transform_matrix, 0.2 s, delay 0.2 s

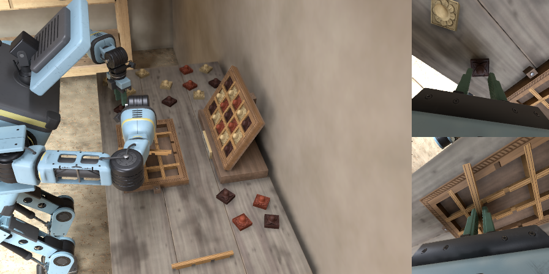R 463 -42 72, 0 -1 -100, 26 97 -1, 11. L 410 304 58, 0 0 -100, 48 -88 0, 36. Base. Camera 385 -1309 1238, 18 73 -66, 98 -22 3
right matrix: -0.966 0.259 0.004 0.463 0.259 0.966 -0.009 -0.042 -0.006 -0.008 -1.000 0.072; gripper: 0.011
left matrix: 0.876 0.482 0.000 0.410 0.482 -0.876 0.003 0.304 0.002 -0.002 -1.000 0.058; gripper: 0.036
base: 0.000 0.000 0.000

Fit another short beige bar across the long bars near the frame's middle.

right matrix: -1.000 0.009 0.005 0.485 0.009 1.000 -0.005 -0.030 -0.005 -0.005 -1.000 0.062; gripper: 0.000
left matrix: 0.876 0.482 0.000 0.411 0.482 -0.876 0.003 0.304 0.001 -0.002 -1.000 0.058
